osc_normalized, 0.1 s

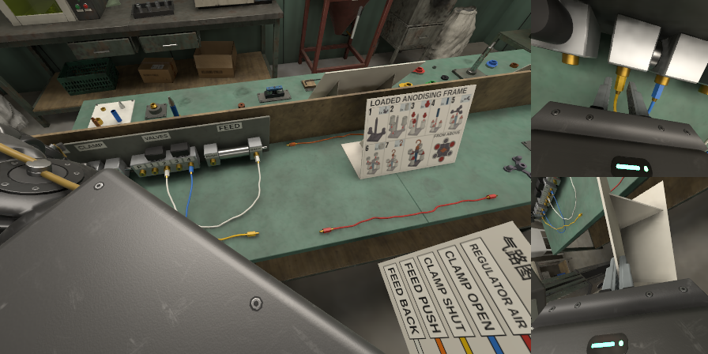R 331 -375 319, 6 62 -79, 53 -69 -50, 3. L 145 788 68, 17 17 -97, 70 -71 0, 28. Base. Head 33 55. Camera 111 39 738, 48 31 -82, 54 -84 0

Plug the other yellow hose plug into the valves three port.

[0.000, 0.000, 0.000, 0.000, 0.000, 0.000, 1.00, -0.011, -0.057, 0.083, 0.000, 0.000, -0.028, 0.49, 0.000, 0.000, 0.000, 0.000, 0.000]
